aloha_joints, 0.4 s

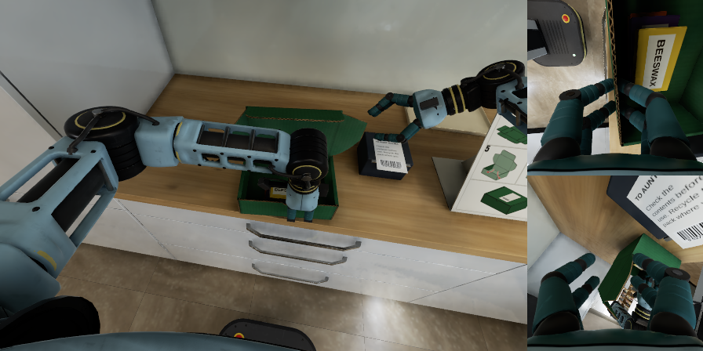R joints 85 37 -94 44 -34 77 -38, 620 -198 161, 4 79 -61, -81 -33 -49, 49, tips 19 -34 131, 19 31 131, -19 31 131, -19 -31 131. L joints 77 16 -93 101 -109 82 86, 411 -31 53, 10 -7 -99, 99 0 10, 0, tips 18 6 129, 19 -6 128, -19 -3 129, -19 9 128. Torso joints 772. Base. Head 10 54. Camera 128 10 563, 58 10 -81, 17 -99 0
[1.353, 0.281, -1.623, 1.765, -1.900, 1.426, 1.508, 0.00, 0.018, 0.006, 0.129, 0.019, -0.006, 0.128, -0.019, -0.003, 0.129, -0.019, 0.009, 0.128, 1.483, 0.652, -1.642, 0.775, -0.601, 1.345, -0.671, 0.44, 0.019, -0.034, 0.131, 0.019, 0.031, 0.131, -0.019, 0.031, 0.131, -0.019, -0.031, 0.131, 0.772, 0.000, 0.000, 0.000, 0.167, 0.936]

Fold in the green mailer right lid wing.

[1.353, 0.281, -1.622, 1.768, -1.901, 1.426, 1.509, 0.00, 0.018, -0.019, 0.113, 0.019, 0.027, 0.100, -0.018, 0.032, 0.099, -0.019, -0.028, 0.098, 1.492, 0.527, -1.694, 0.778, -0.702, 1.280, -0.642, 0.43, 0.019, -0.033, 0.132, 0.019, 0.032, 0.131, -0.019, 0.032, 0.131, -0.019, -0.032, 0.131, 0.772, 0.000, 0.000, 0.000, 0.165, 0.936]
